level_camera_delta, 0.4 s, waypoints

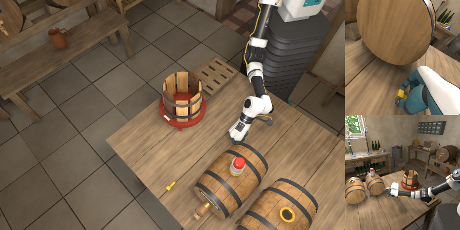R 279 1127 508, 12 99 -13, -74 0 -67, 6, tips 15 31 124, 16 59 125, 6 44 65, -10 41 57, -22 41 52. Base. Camera 1909, -4 85 52, 100 5 0

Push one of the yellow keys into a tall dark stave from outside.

R508500508500465500494t501512497i502488496m500501498r500502499l500500499 B500500500
